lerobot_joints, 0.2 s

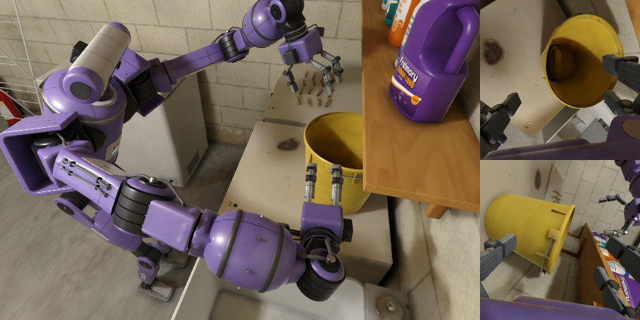R joints 125 51 -126 37 33 87 161, 767 -79 1129, -4 97 -22, -9 22 97, 128. L joints 114 68 -41 85 79 -104 -74, 705 224 1224, 42 -5 -91, 83 -38 41, 128. Torso joints 397. Camera 725 -554 1668, -24 68 -70, 96 29 -4
{"right_j1.pos": 125.1, "right_j2.pos": 50.8, "right_j3.pos": -125.5, "right_j4.pos": 36.8, "right_j5.pos": 32.7, "right_j6.pos": 86.9, "right_j7.pos": 160.9, "right_grip.pos": 100, "left_j1.pos": 113.8, "left_j2.pos": 68.3, "left_j3.pos": -41.0, "left_j4.pos": 84.7, "left_j5.pos": 79.1, "left_j6.pos": -104.4, "left_j7.pos": -73.8, "left_grip.pos": 100, "t1.pos": 397.3}

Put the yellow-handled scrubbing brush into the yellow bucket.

{"right_j1.pos": 124.9, "right_j2.pos": 50.6, "right_j3.pos": -125.5, "right_j4.pos": 36.5, "right_j5.pos": 32.7, "right_j6.pos": 86.9, "right_j7.pos": 161.0, "right_grip.pos": 100, "left_j1.pos": 115.9, "left_j2.pos": 71.1, "left_j3.pos": -43.3, "left_j4.pos": 85.7, "left_j5.pos": 82.7, "left_j6.pos": -104.4, "left_j7.pos": -73.5, "left_grip.pos": 100, "t1.pos": 397.5}
